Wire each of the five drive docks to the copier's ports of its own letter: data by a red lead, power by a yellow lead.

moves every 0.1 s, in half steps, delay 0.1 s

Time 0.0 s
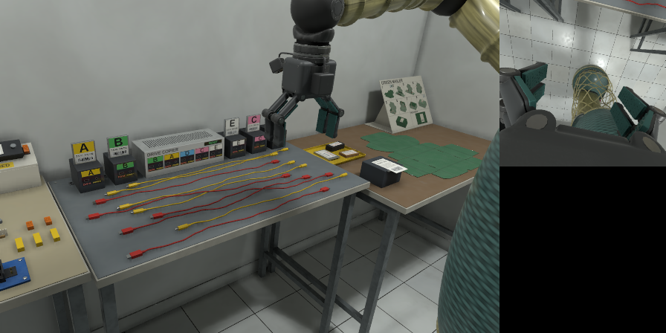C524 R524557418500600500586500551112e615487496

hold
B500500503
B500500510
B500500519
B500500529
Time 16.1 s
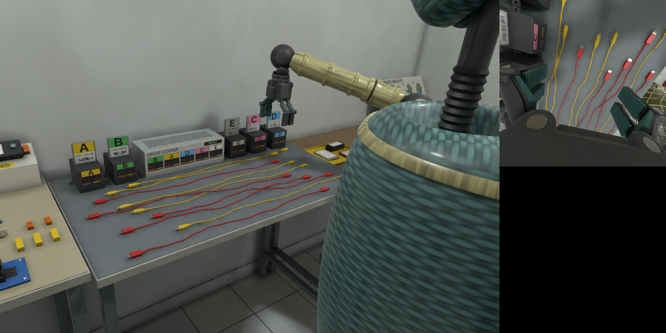C524 R526601586498600498559500419112e637575550

R509500501
hold
hold
hold
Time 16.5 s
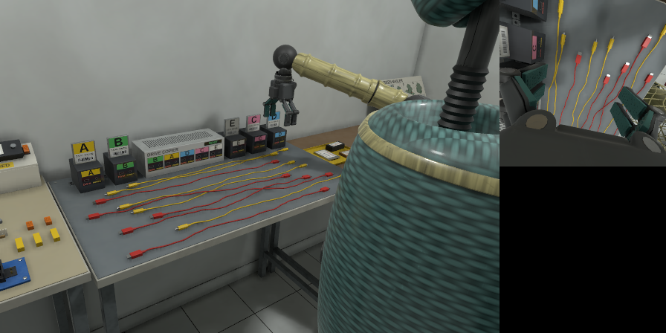C524 R528601587499600500557500418112e638575550

hold
hold
hold
hold
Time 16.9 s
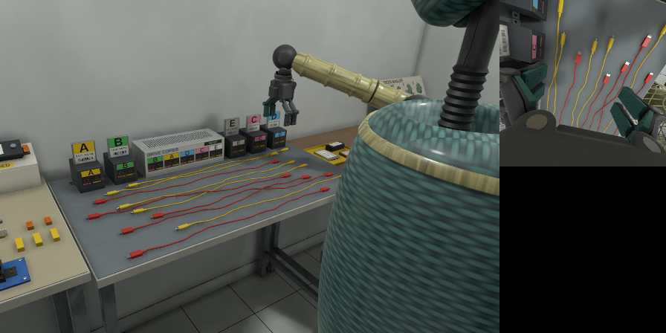C524 R528601587500600500557500418112e638575550

hold
R499502497
hold
R500502500
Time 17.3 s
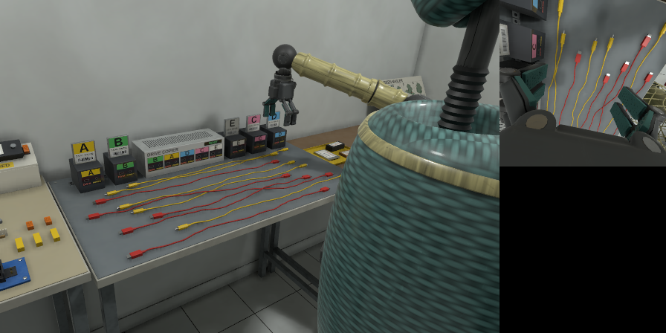C524 R528601586500600500557500418112e638575550

hold
R500504500500500500460
R499516502500500500460
R497530505500502500460
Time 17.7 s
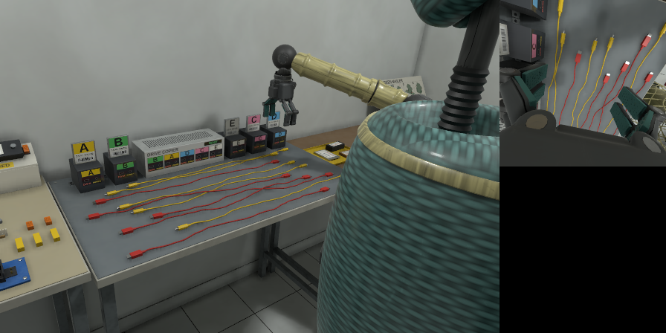C524 R528601586500600500557500418104e638575550

R494552510500502500460
R492572514500500500474
R491586516
R491588516500500500500
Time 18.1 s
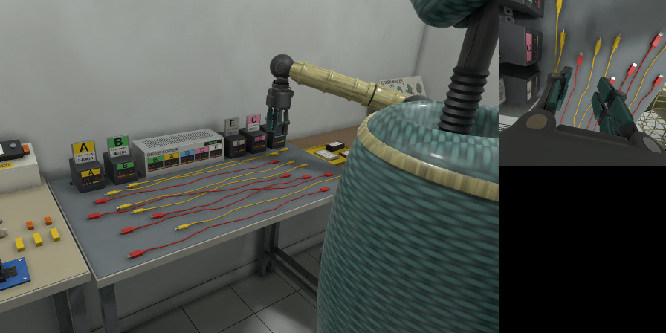C524 R526614589500600500557500418045e638576550

R490580513
R491568511
R493548508
R496530502
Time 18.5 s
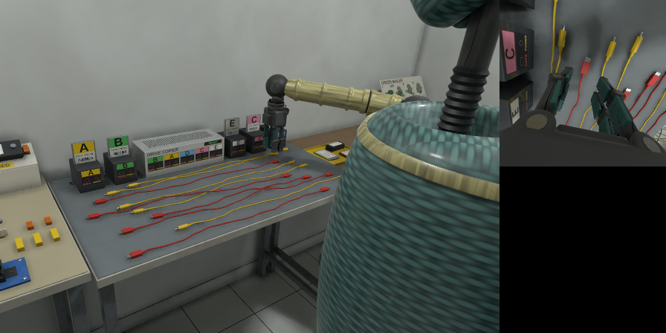C524 R524631592501600499557499418044e637576551

R497512498
hold
hold
hold
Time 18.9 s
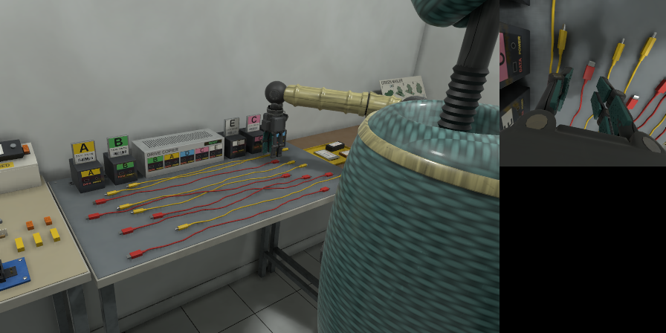C524 R524634593500600499557500418044e636576551

hold
hold
R497498494
R497496494
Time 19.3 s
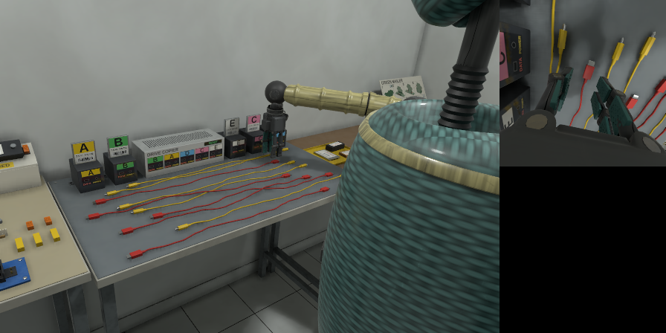C524 R524633593500600500557500418044e636576551

hold
R498500496
hold
hold
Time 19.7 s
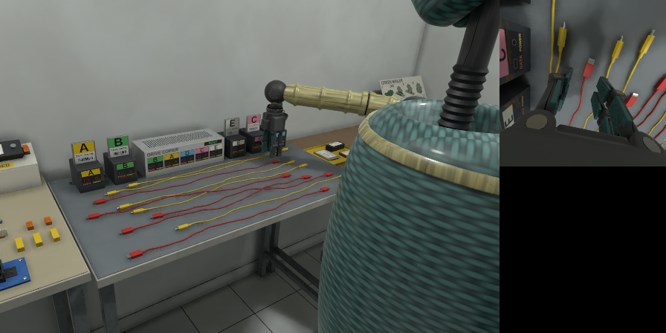C524 R523633592500600500557500418044e636576551

R506516497500502500482
R511534497
R508542498
R503542499
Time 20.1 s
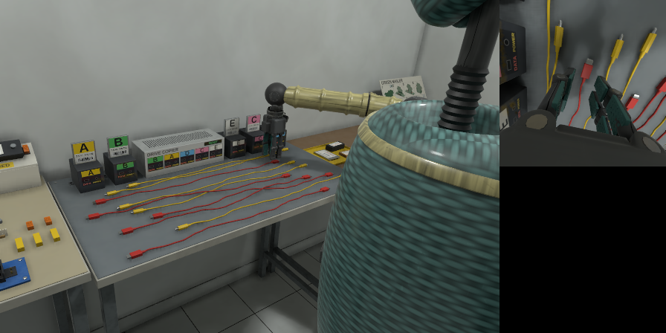C524 R525637591500600500556500417026e637577550

R503534499
R503522499
R501510498
hold
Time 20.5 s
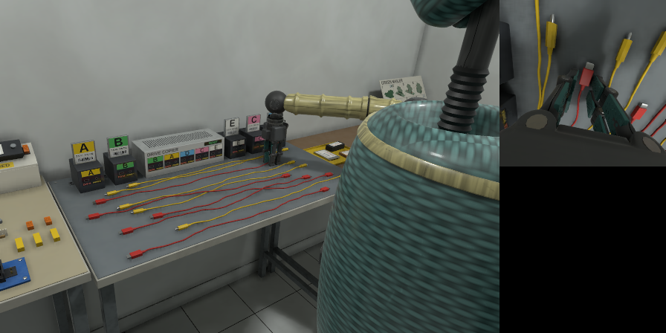C524 R525642591500600500556500417027e638578550

R500508500
R500508500498500499490
R500508500498500499490
R500508500499500497473
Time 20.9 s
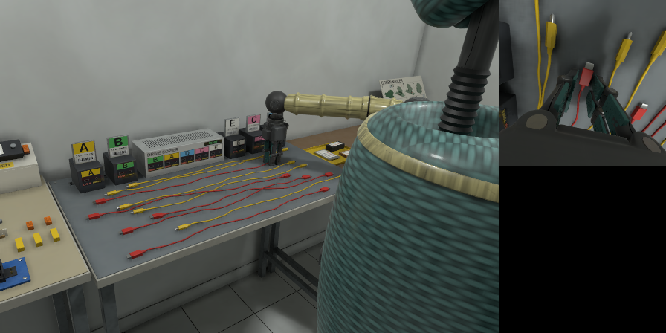C524 R525642591500600500556500417024e638578550

R503508499
hold
hold
hold
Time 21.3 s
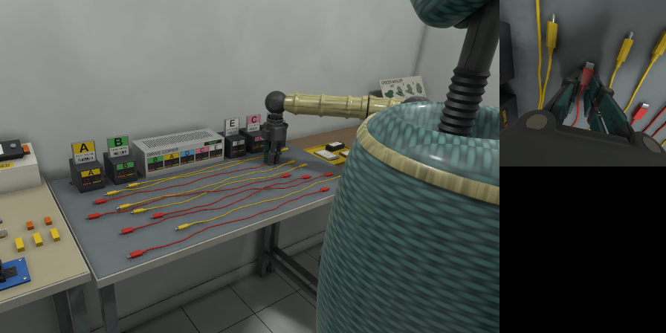C524 R525643591500600500556500417016e638578550

hold
R503490499
R501472498
R498458496500498500500
R496458495500494500500
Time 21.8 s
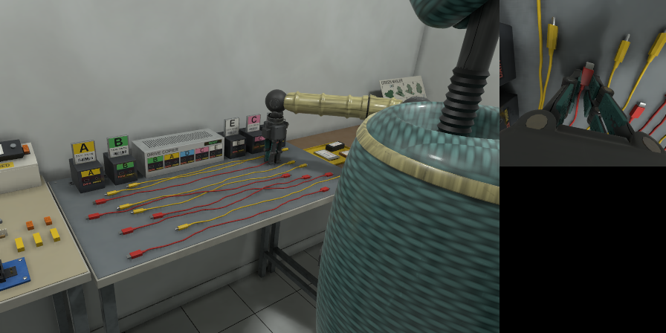C524 R525639592501600500556499417016e638577550

R492464493500482500500
R487472490500468500500
R484476488500462500500
R482480487501462498500
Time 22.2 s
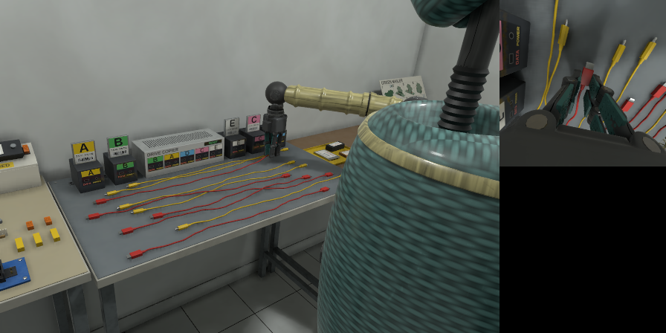C524 R524633591500600499569499428016e636576551

R479482488503464499500
R479486488500462500500
R479488488500462500500
R479490488500462500500
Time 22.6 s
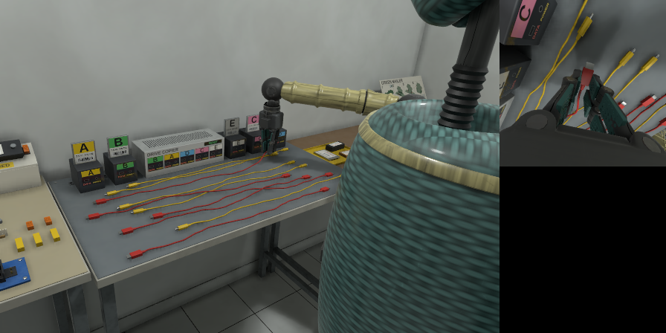C524 R520630590501600500587499450016e633574552

R479492488500462500500
R478494490500464500500
R477494491499464502500
R479496492499462502500
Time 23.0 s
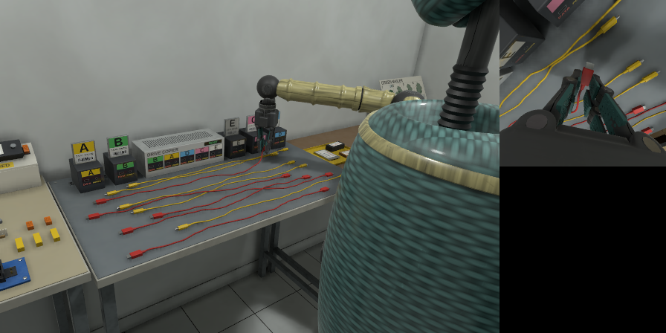C524 R515628588501600500597500477016e629571553

R481498493500462500500
R481498493500462500500
R481498493500462500500
R481500493500462500500
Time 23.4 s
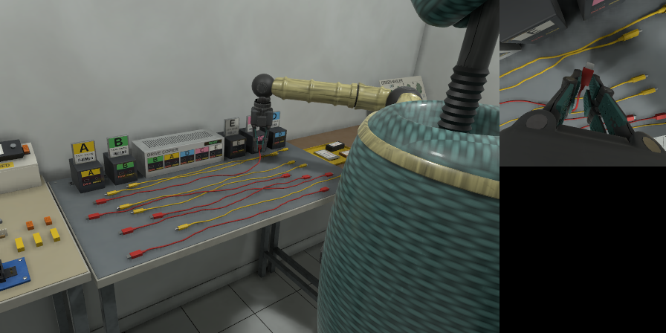C524 R510627586500600500600500506016e626569554

R480500495500464500500e485498505
R479498497499464502500e484498504
R479500497499462502500e484496504
R479498497500462500500e484494504
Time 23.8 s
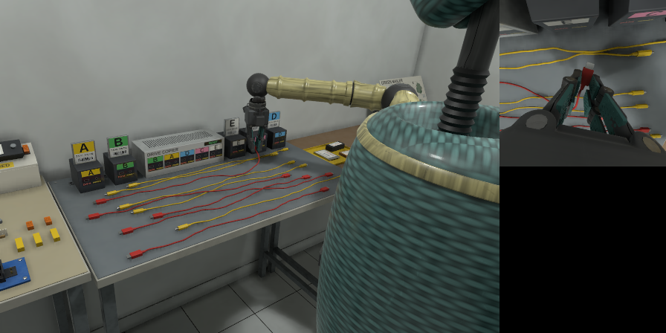C524 R506626584500600500594500533016e622568555

R480500498500462500500
R478498498500466500500
R473500503500476500500
R467504509500488500500
